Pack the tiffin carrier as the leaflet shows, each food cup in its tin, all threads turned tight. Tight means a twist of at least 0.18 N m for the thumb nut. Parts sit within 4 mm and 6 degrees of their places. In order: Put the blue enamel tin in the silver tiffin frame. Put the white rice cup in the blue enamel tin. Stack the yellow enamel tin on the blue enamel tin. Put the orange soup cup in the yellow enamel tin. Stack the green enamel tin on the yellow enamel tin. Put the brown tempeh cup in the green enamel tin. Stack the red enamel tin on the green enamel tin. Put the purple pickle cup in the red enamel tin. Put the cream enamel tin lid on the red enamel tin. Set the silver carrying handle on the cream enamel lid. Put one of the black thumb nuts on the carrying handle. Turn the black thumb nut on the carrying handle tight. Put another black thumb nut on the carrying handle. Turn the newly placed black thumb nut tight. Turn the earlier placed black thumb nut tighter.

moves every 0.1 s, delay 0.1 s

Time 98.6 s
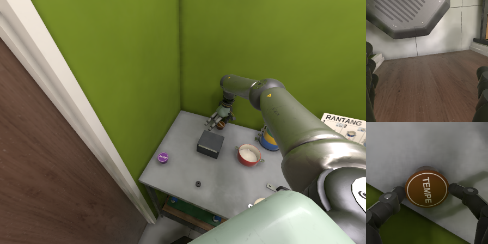C546 R561670412497600498408496460054t500464645i523594636m500535646r477594636e564566343 L445696234509597480447487416126t500576645i523426647m500426647r477426647e461622160 E476546

R499497498i500496503r500493504
R499490498
R500481498i500499501r500495503
R500466497i500500499r500495503
R500454496
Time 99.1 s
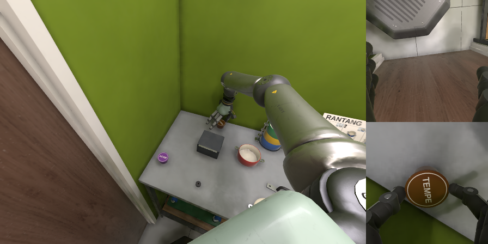C546 R560663411497600499408496460054t500464645i523590639m500535647r477585641e569560342 L445696234509597480447487416126t500576645i523426647m500426647r477426647e461622159 E476546

R500448491500498500500
R501447485500496500500
R501448480500490499500
R501451475500484498500
R501455472501482498500
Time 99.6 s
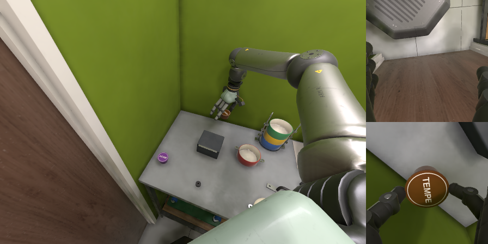C546 R561635404498600499415498447054t500464645i523586642m500535647r477583643e586541337 L445696234509597480447487416126t500576645i523426647m500426647r477426647e461622160 E476546

R502459471501484499500
R501469476500488499500
R500480484500492499500e509487492
R500490493500496499500e502492497
hold
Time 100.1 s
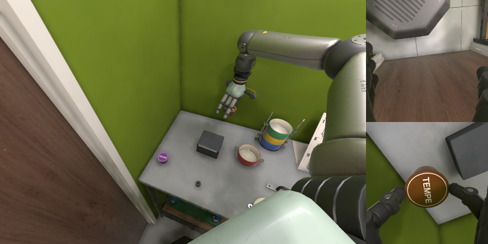C546 R562621394500600501427501431054t500464645i523586642m500535647r477583643e596533331 L445696234509597480447487416126t500576645i523426647m500426647r477426647e461622160 E476546

R499499499499500500500
R499499498
hold
R500494498e500496500 L500495499e500495501
R500485498e500487500 L500486499e500487501
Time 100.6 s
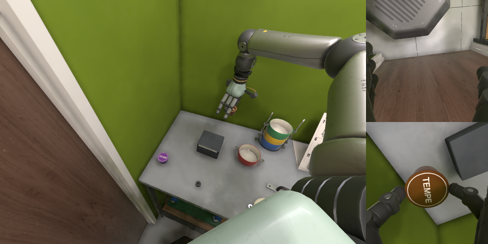C546 R562621394500600500427500431054t500464645i523586642m500535647r477583643e596534331 L445696234509597480447487416126t500576645i523426647m500426647r477426647e461622160 E476546

R499477499e499480500 L499479499e500481500
R499474498e499478500 L499475499e500479500
R499474498e499478500 L499475499e499479500
R500477499e499478500 L500478499e499479500
R500483499e499481501 L500485499e500480501
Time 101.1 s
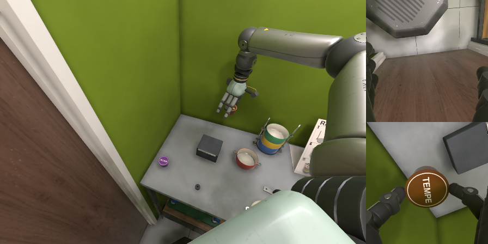C546 R562620394500600500427500431054t500464645i523586642m500535647r477583643e596533331 L445694234509597480447488416126t500576645i523426647m500426647r477426647e461622160 E476546

Re499489501 L500493499e500488502
R499498498 Le500497501
hold
R499497499
hold
